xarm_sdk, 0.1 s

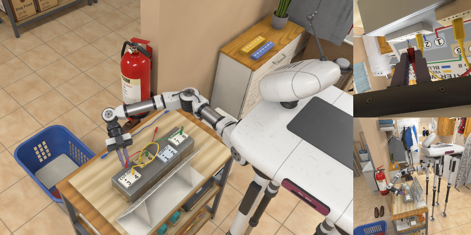R 631 270 931, -83 37 -41, -41 -91 0, 12. Base. Camera -28 785 2175, 41 -52 -75, -74 -67 6
arm.set_servo_cartesian([630.9, 270.5, 931.1, -179.8, 65.7, -23.8])
arm.set_gripper_position(89)
base.move(0.0, 0.0, 0.0)

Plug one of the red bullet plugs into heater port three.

arm.set_servo_cartesian([620.4, 281.8, 929.9, -179.7, 65.7, -23.6])
arm.set_gripper_position(0)
base.move(-0.1, -0.1, 0.0)
